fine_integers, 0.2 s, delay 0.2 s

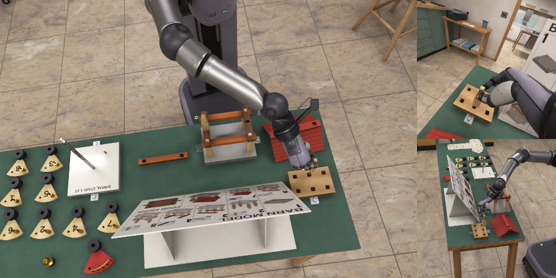R 692 88 114, 13 52 -85, 97 -24 0, 0, tips 13 30 104, 14 47 106, 6 37 53, -8 35 48. Base. Camera 946 -204 958, -44 5 -90, 29 95 -9
69211,8769,11426,-21526,-16793,-6238,4,1267,2962,10435,1411,4743,10591,561,3709,5321,-823,3521,4779,0,0,0

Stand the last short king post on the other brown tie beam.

62956,3854,17449,-21526,-16792,-6232,0,1370,3890,10138,1536,3849,10229,561,3759,5285,-819,3484,4795,2,-2,-1
